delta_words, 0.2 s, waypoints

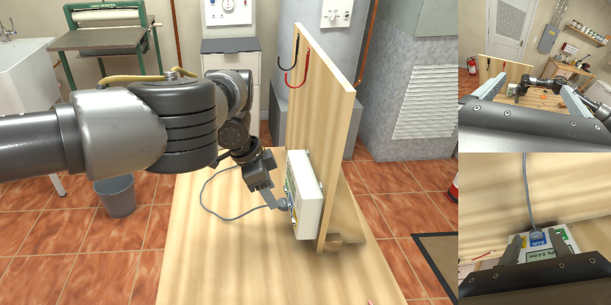R 77 516 546, 40 92 2, -3 0 100, 55. L -315 8 625, 95 17 -26, -24 -13 -96, 110. Camera 619, -2 59 81, 100 4 0

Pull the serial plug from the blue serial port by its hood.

R right 4 down 6 away 1 tipaway 0 close 3 L right 0
